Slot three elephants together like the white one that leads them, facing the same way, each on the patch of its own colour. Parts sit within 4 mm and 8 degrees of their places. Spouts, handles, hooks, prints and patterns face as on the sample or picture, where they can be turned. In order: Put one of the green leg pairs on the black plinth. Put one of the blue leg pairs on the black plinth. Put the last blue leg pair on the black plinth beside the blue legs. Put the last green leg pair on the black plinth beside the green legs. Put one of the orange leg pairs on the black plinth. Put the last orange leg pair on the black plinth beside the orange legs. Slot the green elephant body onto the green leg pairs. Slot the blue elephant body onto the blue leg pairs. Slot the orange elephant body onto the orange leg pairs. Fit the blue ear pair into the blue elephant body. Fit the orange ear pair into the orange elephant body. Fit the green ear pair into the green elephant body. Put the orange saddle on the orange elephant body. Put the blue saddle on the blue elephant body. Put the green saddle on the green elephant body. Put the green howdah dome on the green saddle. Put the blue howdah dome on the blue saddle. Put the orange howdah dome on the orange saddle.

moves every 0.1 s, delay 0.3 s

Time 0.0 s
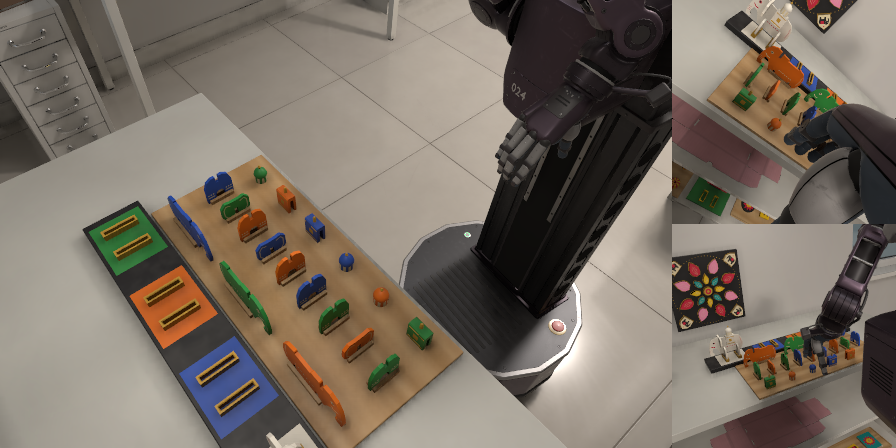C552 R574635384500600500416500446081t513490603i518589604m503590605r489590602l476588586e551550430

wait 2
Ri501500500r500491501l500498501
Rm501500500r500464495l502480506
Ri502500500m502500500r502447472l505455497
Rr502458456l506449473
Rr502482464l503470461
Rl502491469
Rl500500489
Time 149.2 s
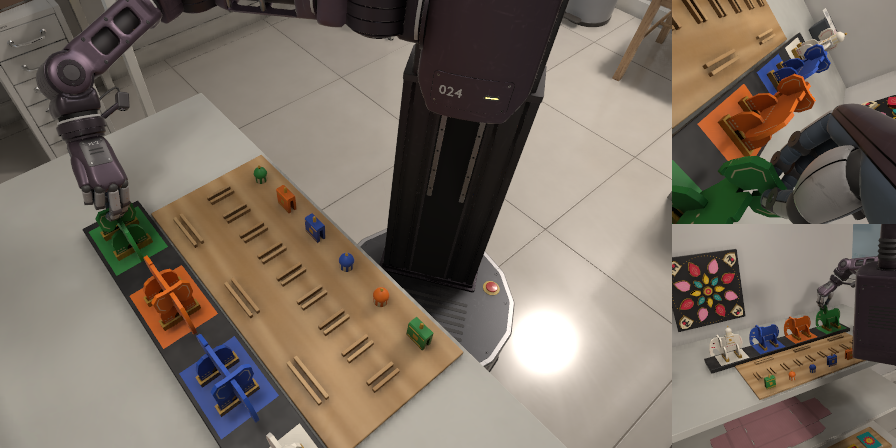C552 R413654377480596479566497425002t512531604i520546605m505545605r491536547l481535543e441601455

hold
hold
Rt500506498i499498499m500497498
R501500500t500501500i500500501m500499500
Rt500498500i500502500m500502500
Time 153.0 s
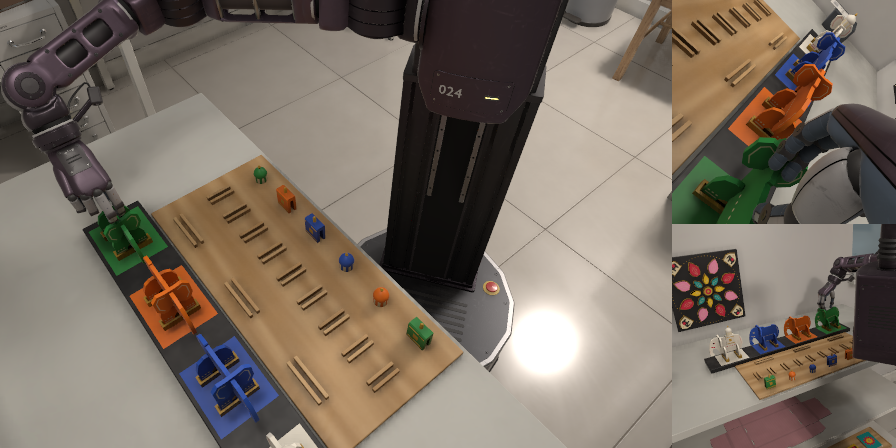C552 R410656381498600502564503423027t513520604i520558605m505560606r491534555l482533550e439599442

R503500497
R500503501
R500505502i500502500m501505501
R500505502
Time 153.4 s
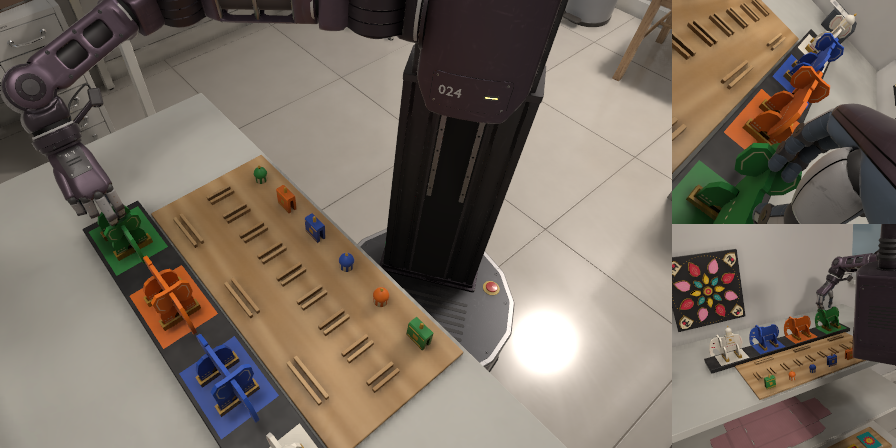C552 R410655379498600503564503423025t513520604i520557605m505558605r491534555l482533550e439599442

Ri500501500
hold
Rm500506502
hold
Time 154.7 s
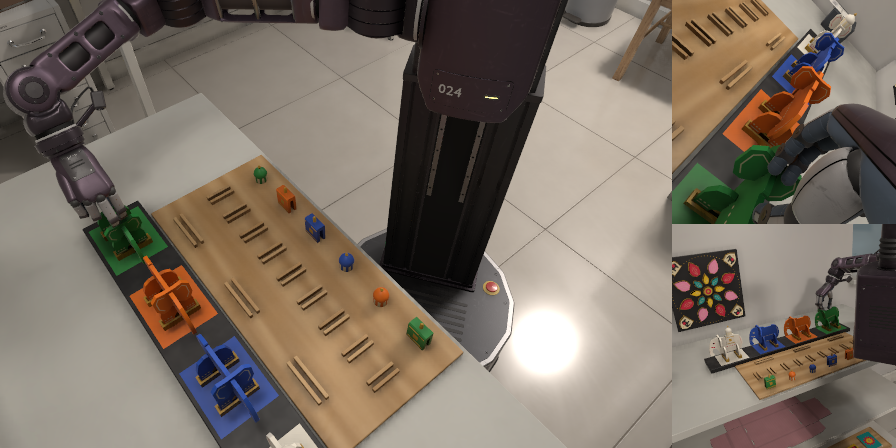C552 R411657379498600502564503423022t513520604i519554604m505554604r491534555l482533550e438599441

Ri501509502m501515504
Ri501510502m501516504
Rt499499500i501511501m501517503
R502502499i501511501m501517503
R500498501t499498501i501512501m501517504
R499494503t500497501m501517504
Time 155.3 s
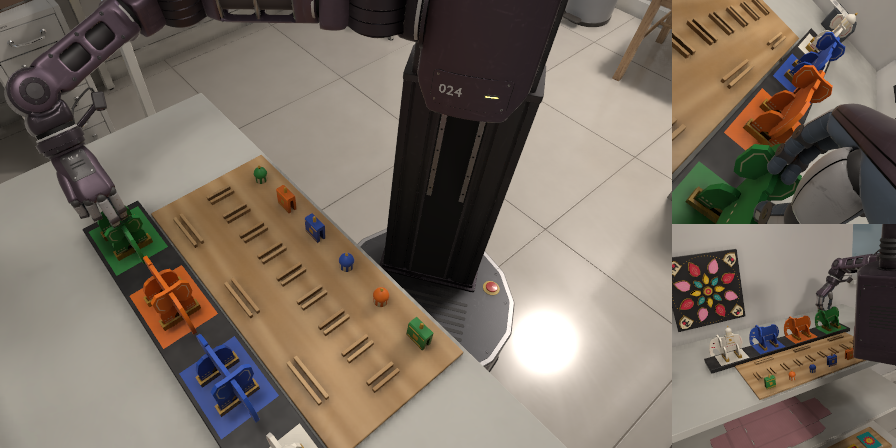C552 R411657379498600502564503423022t513521604i520555605m505555604r491534555l482533550e438599441

R498490504
R500490503t501500500
R501493500t500501500i500497500m500505501
R502496499i500493499m499492498
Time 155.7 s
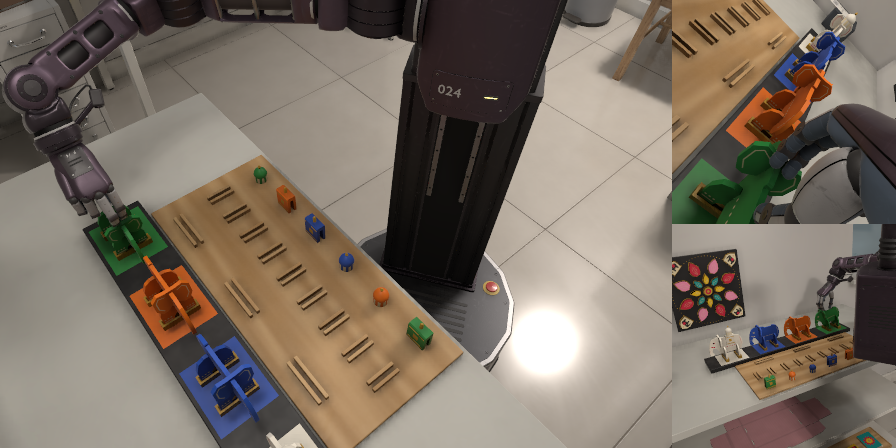C552 R410656380498600503564503423032t512519605i520564606m506564607r491534555l482533550e439599442

Ri499493499m499487497
Rm500489498
Rm500494499
Ri500499500
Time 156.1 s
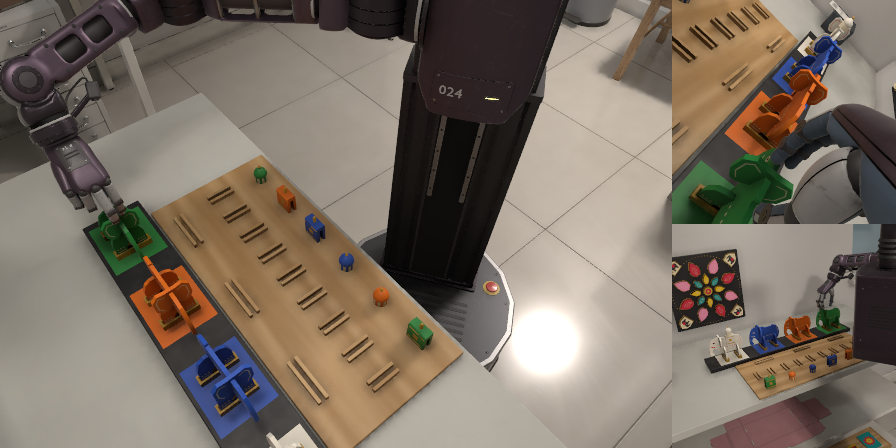C552 R410653380498600503564504423032t513520605i520561606m505567607r491534555l482533550e439599443

R501500500
R500503499
R499506499
R499507499
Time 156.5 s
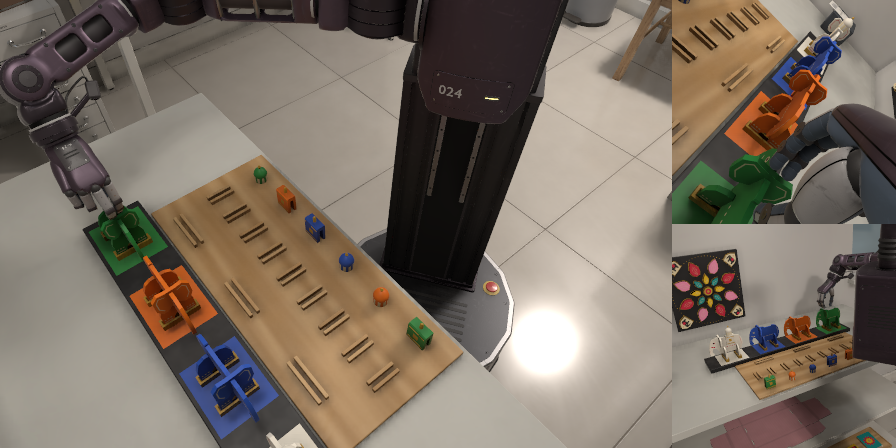C552 R410653381498600503564504423026t512520605i520559605m505559606r491534555l482533550e439599443

R499505500
R500504501
R500505502
hold
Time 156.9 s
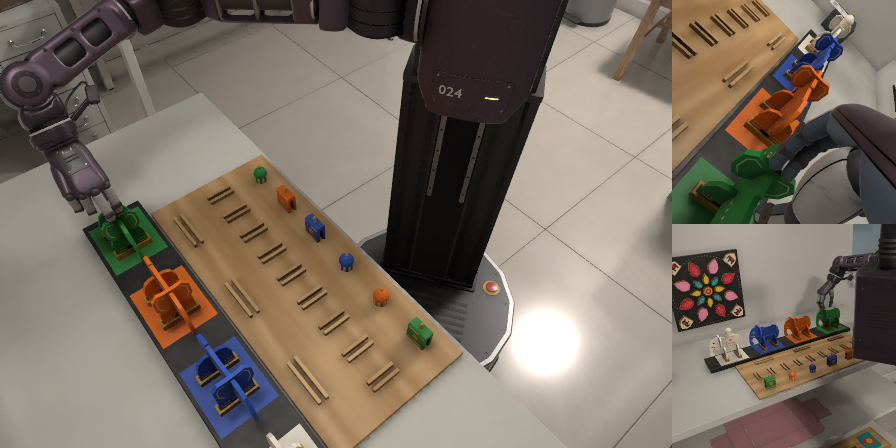C552 R409655380498600503564503423026t512520605i520558605m505559605r491534555l482533550e439599441

hold
R500501501t500498500i500503501m500503500
R501496500t500495500i500507501m500507500
R501487500500500500500i500507501m500507500
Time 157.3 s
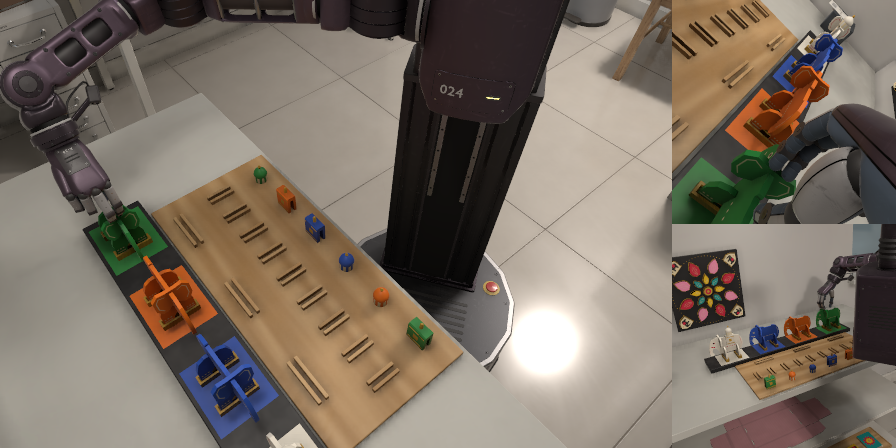C552 R409655380498600502564503423026t512520605i520558605m505558605r491534555l482533550e439599441

R502478499m500503500
R502475500i500500499
R502477500m500499500
R502479499m500499500
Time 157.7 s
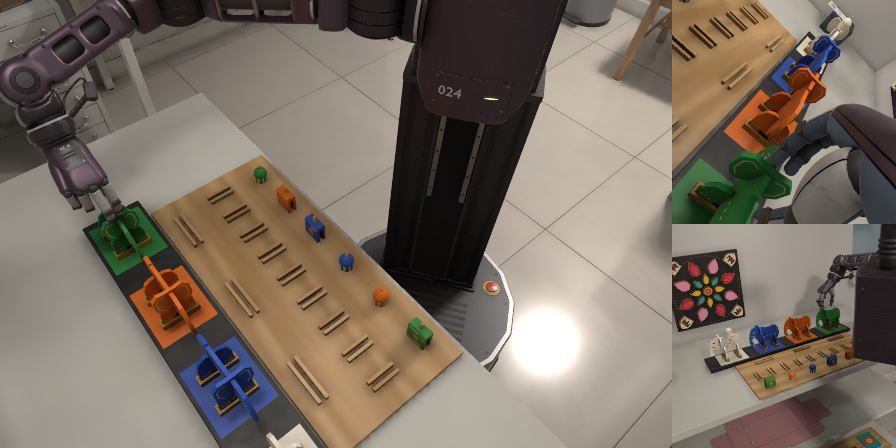C552 R409651380498600502564503423037t512516605i520565606m505565605r491534555l482533550e439599443

R502481498
R501484500
R501489501
Re501488498
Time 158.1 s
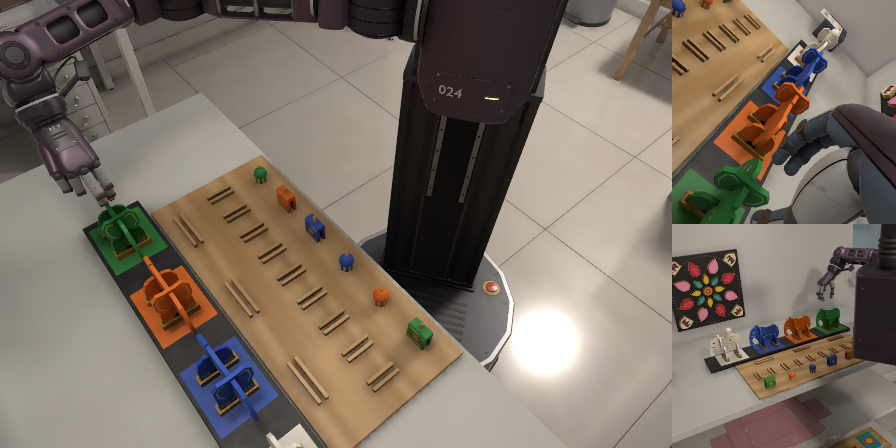C552 R410643380498600502564503423036t512515605i520564605m505564605r491534555l482533550e439597443

hold
hold
hold
hold
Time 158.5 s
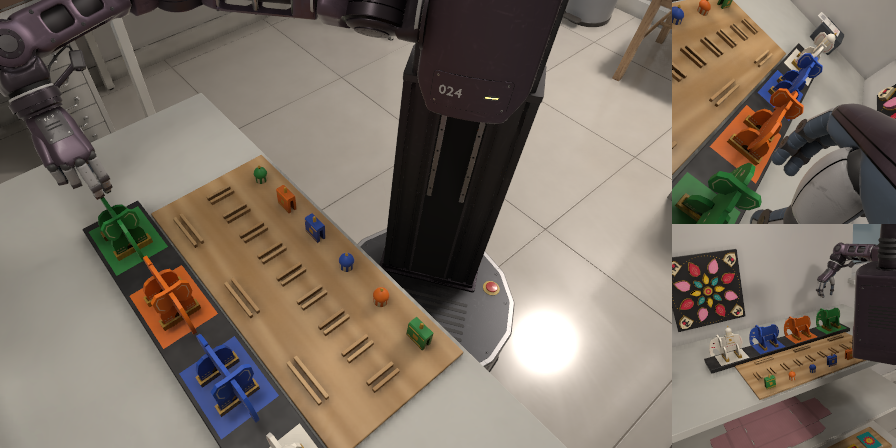C552 R410640380498600502564503423036t512515605i520564605m505564605r491534555l482533550e439593443

B496503500
B486509500
B473518500
B462526499
B455530499
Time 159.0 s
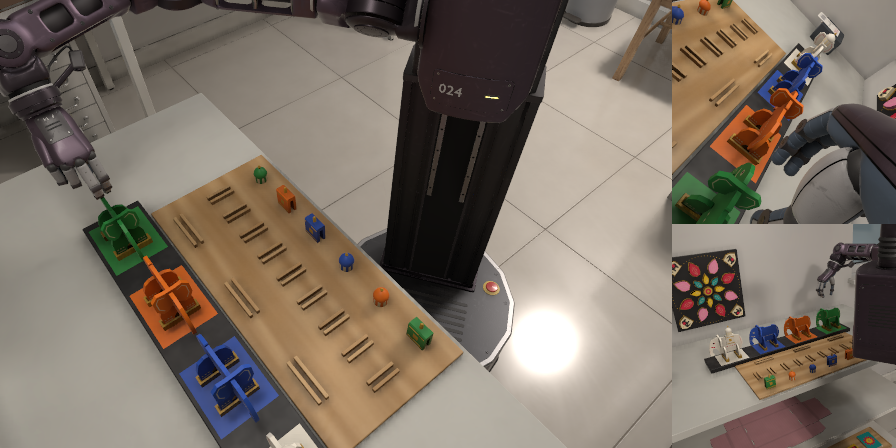C552 R410641381499600502564503423036t512515605i520564605m505564605r491534555l482533550e441593445

R503498502500500501500 B454531499
B458528500
B467522500
B479514500
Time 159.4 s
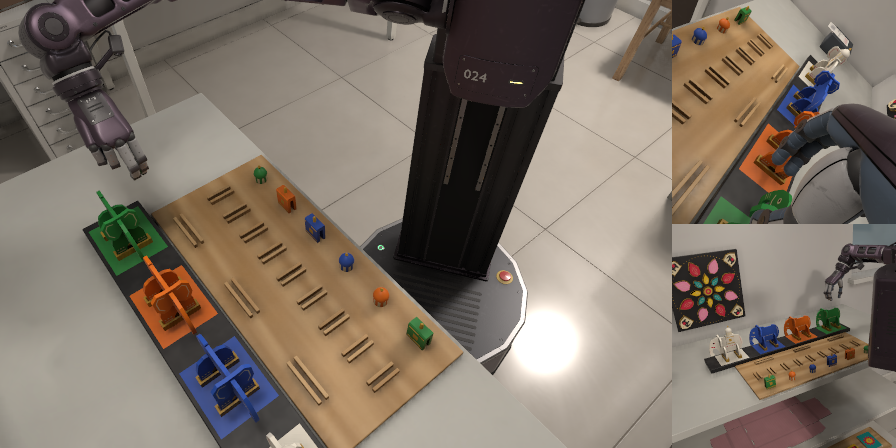C552 R426640394498600502564503423036t512515605i520564605m505564605r491534555l482533550e457593459

R499502497
hold
hold
hold
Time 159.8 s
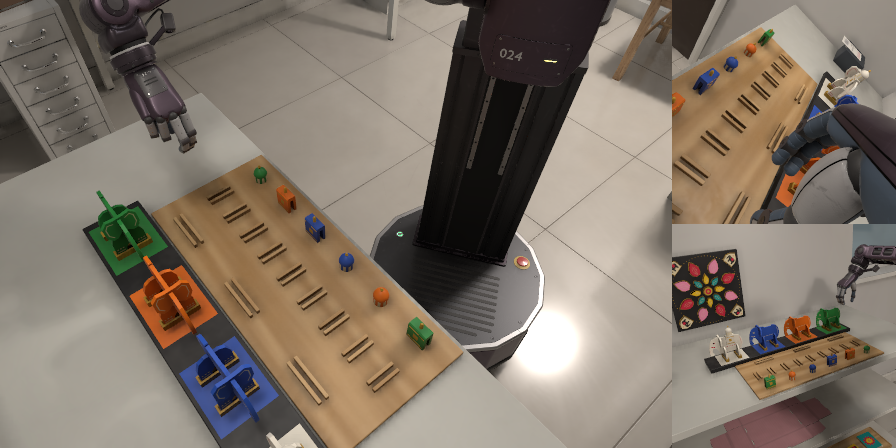C552 R437640405497600502564503423036t512515605i520564605m505564605r491534555l482533550e466593466

hold
hold
hold
hold
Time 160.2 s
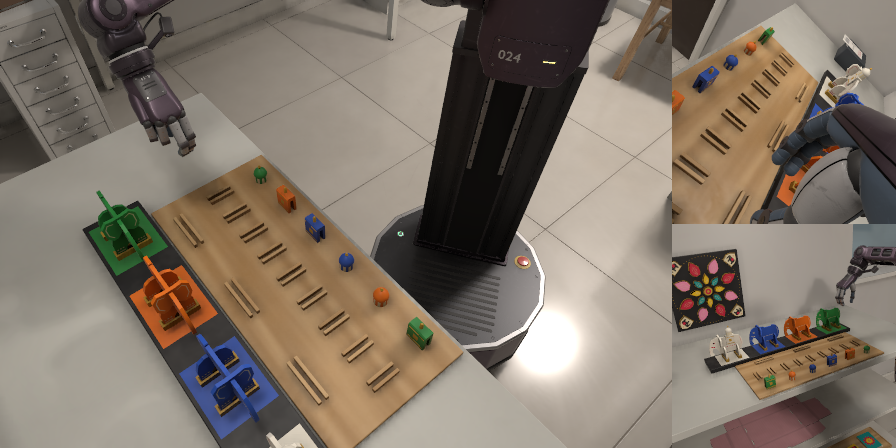C552 R436641403498600502564503423036t512515605i520564605m505564605r491534555l482533550e466593466

R509500500500507499500
R516499501499515499500
R521503502499519499500
R520508502499520499500e507526528
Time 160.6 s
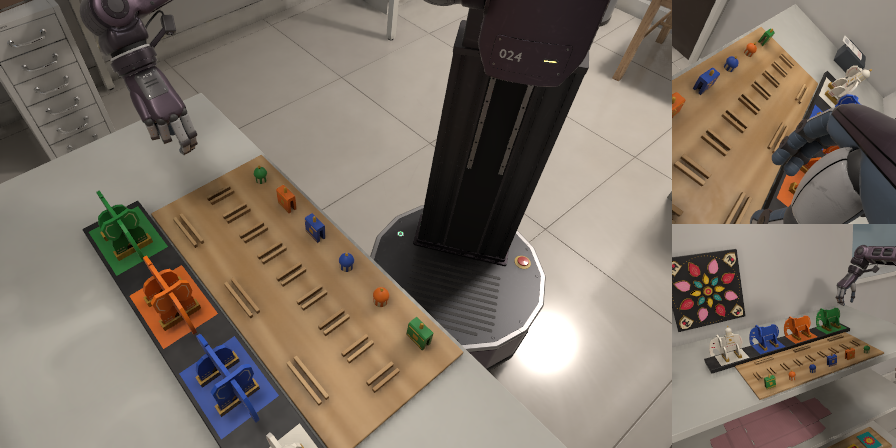C552 R437640403498600502563503423036t512515605i520564605m505564605r491534555l482533550e466594467

R520512502499520498500e509520527
R519512502499519498500
R518512501498519498500
R518512501498519498500
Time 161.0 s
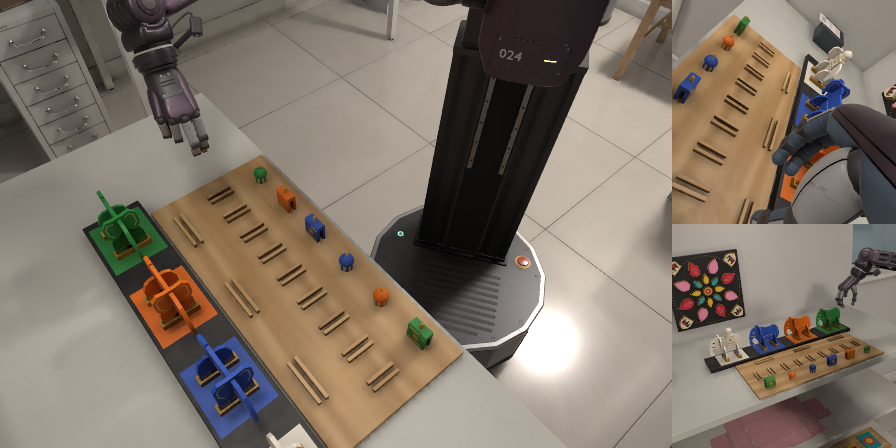C552 R444642404500600502542502409036t512515605i520564605m505564605r491534555l482533550e469605479

R518513501499520498500
R518512501499520498500
R517512501499519498500
R517512502499519498500
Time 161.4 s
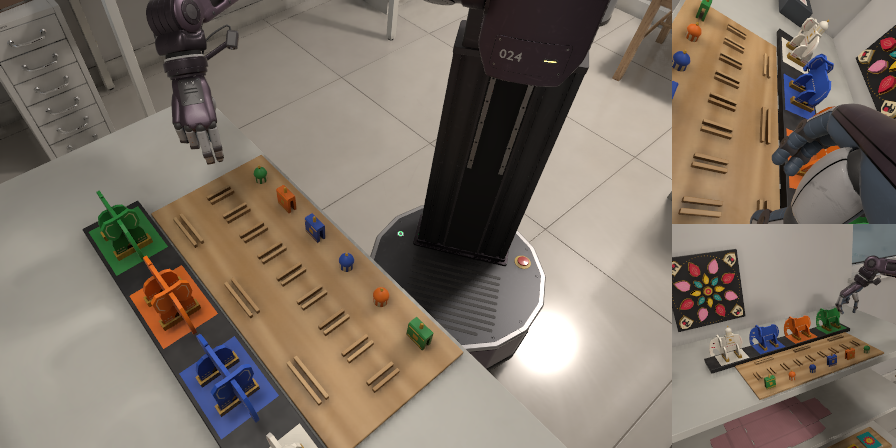C552 R451647405502600499517499401036t512515605i520564605m505564605r491534555l482533550e473610487

R517512501499519498500e509508513
R518512501499520498500e509509512
R518512501499520498500e508509509
R518512501499520499500
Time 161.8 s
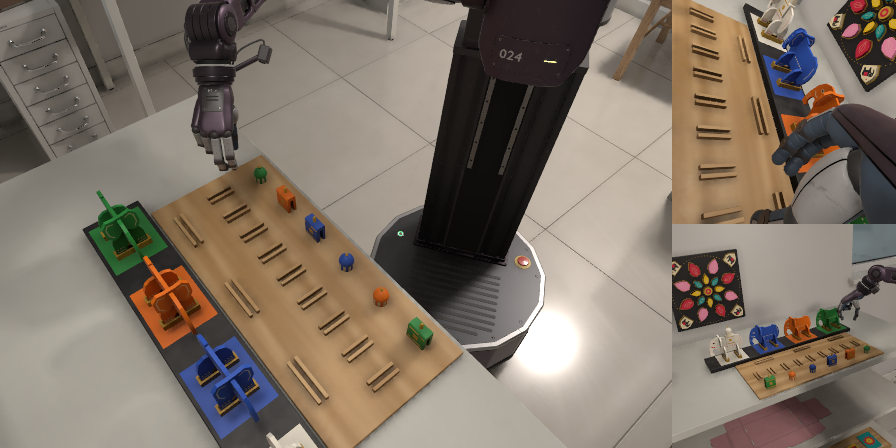C552 R457652406504600497491498400036t512515605i520564605m505564605r491534555l482533550e476613493

R518512501499519499500
R517512501499519498500
R517512500499520498500
R518513500498520498500e500500500
